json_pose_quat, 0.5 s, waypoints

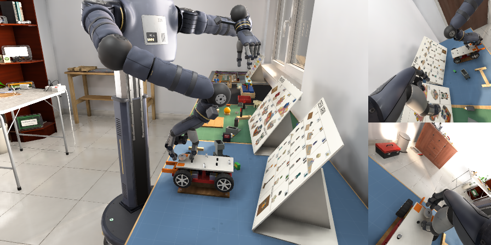R 479 -189 853, 0 1 -100, -76 -66 -1, 37, tips 15 21 125, 24 73 125, 7 73 125, -10 40 66, -22 39 59. L 430 200 1102, 1 0 -100, -87 50 0, 46, tips 15 -5 124, 15 -88 125, 6 -44 74, -10 -40 66, -22 -39 60. Base. Camera 996 -687 1216, -68 66 -33, 70 72 0
{"right": {"position": [0.479, -0.189, 0.853], "rotation": [0.003, -0.910, 0.415, 0.000], "gripper": 0.037, "thumb": [0.015, 0.021, 0.125], "index": [0.024, 0.073, 0.125], "middle": [0.007, 0.073, 0.125], "ring": [-0.010, 0.040, 0.066], "little": [-0.022, 0.039, 0.059]}, "left": {"position": [0.430, 0.200, 1.102], "rotation": [0.003, -0.500, 0.866, 0.000], "gripper": 0.046, "thumb": [0.015, -0.005, 0.124], "index": [0.015, -0.088, 0.125], "middle": [0.006, -0.044, 0.074], "ring": [-0.010, -0.040, 0.066], "little": [-0.022, -0.039, 0.060]}, "base": [0.000, 0.000, 0.000]}

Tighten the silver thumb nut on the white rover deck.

{"right": {"rotation": [0.002, -0.910, 0.415, 0.000], "gripper": 0.020, "thumb": [0.015, 0.028, 0.125], "index": [0.024, 0.061, 0.125], "middle": [0.007, 0.061, 0.125], "ring": [-0.010, 0.040, 0.065], "little": [-0.021, 0.039, 0.059]}, "left": {"thumb": [0.015, -0.004, 0.124], "middle": [0.006, -0.044, 0.073], "little": [-0.021, -0.040, 0.059]}, "base": [0.000, 0.000, -0.001]}
